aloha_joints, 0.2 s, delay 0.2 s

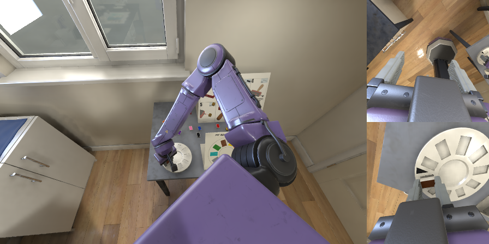R joints 109 30 34 124 63 50 -100, 344 -155 46, 0 0 -100, -2 -100 0, 29. L joints 170 -4 -13 99 31 -85 10, 468 310 437, 0 0 -100, 0 -100 0, 94. Torso joints 789. Base. Head -42 54. Camera 105 -49 736, 44 -39 -81, -67 -74 0
[2.960, -0.070, -0.228, 1.735, 0.542, -1.480, 0.179, 1.00, 1.903, 0.524, 0.585, 2.172, 1.101, 0.870, -1.743, 0.31, 0.789, 0.000, 0.000, 0.000, -0.731, 0.942]

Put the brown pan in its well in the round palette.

[2.960, -0.069, -0.229, 1.734, 0.542, -1.480, 0.178, 1.00, 1.883, 0.515, 0.586, 2.158, 1.088, 0.864, -1.729, 0.27, 0.789, 0.000, 0.000, 0.000, -0.730, 0.942]
